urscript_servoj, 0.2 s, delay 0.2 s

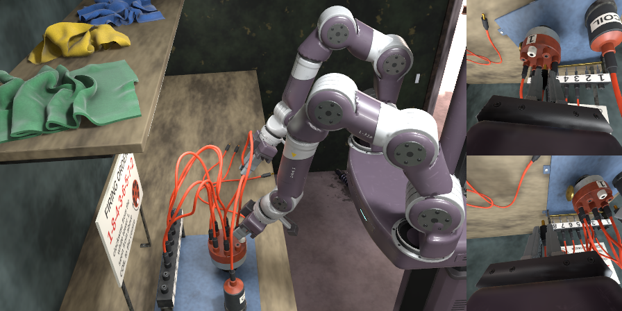R joints 8 -5 54 113 -33 -20 16, 435 -202 1056, 59 11 -80, -18 98 0, 14. L joints -21 26 29 114 -12 -26 3, 462 13 1010, 52 -29 -81, 49 87 0, 13. Torso joints 822. Base. Camera 452 795 1831, 1 -81 -58, -100 3 -6
servoj([0.1464, -0.0875, 0.9410, 1.9737, -0.5758, -0.3567, 0.2796]) # right
rq_move(218) # right
servoj([-0.3686, 0.4591, 0.5083, 1.9815, -0.2012, -0.4453, 0.0609]) # left
rq_move(219) # left
set_torso([0.822])
set_base([0.000, 0.000, 0.0000])

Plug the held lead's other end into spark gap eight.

servoj([0.1461, -0.0925, 0.9201, 1.9869, -0.5939, -0.3460, 0.2989]) # right
rq_move(254) # right
servoj([-0.3690, 0.4832, 0.5279, 1.9586, -0.1929, -0.4651, 0.0526]) # left
rq_move(255) # left
set_torso([0.817])
